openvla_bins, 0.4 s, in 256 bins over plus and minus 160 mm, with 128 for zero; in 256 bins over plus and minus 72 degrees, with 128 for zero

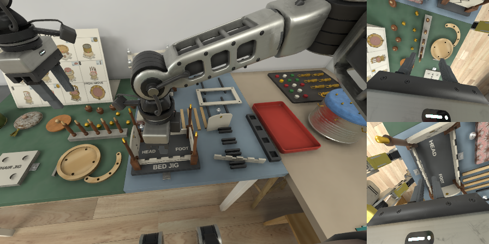R -52 62 394, 0 65 76, 2 -76 65, 21. L -310 -69 376, 0 66 75, 10 75 -66, 59. Base. Head -6 49. Camera 444, 0 -66 -75

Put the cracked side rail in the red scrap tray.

127 134 123 128 122 121 48 128 128 128 128 128 128 137 128 128 128 128 128
